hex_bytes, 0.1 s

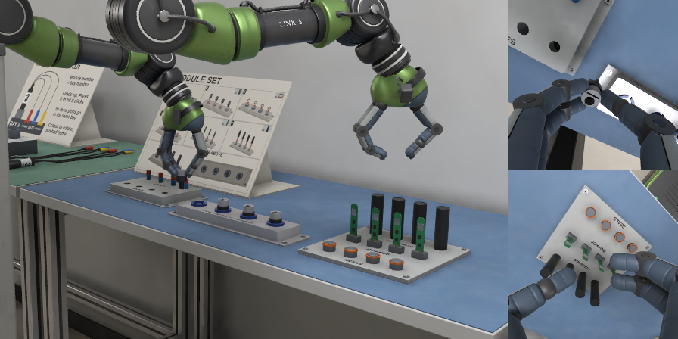R 235 205 1149, 0 100 0, -100 0 -4, 32, tips 0 -25 129, 12 24 131, -12 24 131. L -149 301 1497, -2 100 0, 96 2 -30, 11, tips 0 15 145, 12 -14 147, -12 -14 147. Base. Camera 388, 0 20 98, 100 -2 0

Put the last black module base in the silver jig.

800800800800800800BDA80080080080080080080080080079589F81980D7FD80FFFF800800800800800800800800800800800800
